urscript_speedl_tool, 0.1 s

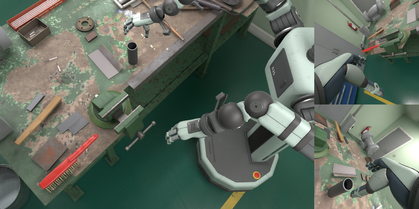R -44 933 785, -23 97 1, -97 -23 2, 76, tips 13 -5 104, 18 84 105, 3 84 105, -11 85 102. L 124 829 300, 0 100 0, 100 0 3, 81, tips 13 10 103, 18 -89 104, 3 -89 105, -11 -90 102. Camera 2002, 4 90 44, 100 -5 0

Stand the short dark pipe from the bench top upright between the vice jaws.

speedl(in_tool([-0.013, 0.018, 0.170, -0.12, -0.04, 0.03]), a=5) # right
rq_move(13) # right
set_thumb([0.000, 0.000, 0.000]) # right
set_index([0.000, 0.000, 0.000]) # right
set_middle([0.000, 0.000, 0.000]) # right
set_ring([0.000, 0.000, 0.000]) # right
speedl(in_tool([0.000, 0.000, 0.000, 0.00, 0.00, 0.00]), a=5) # left
rq_move(0) # left
set_thumb([0.000, 0.000, 0.000]) # left
set_index([0.000, 0.000, 0.000]) # left
set_middle([0.000, 0.000, 0.000]) # left
set_ring([0.000, 0.000, 0.000]) # left
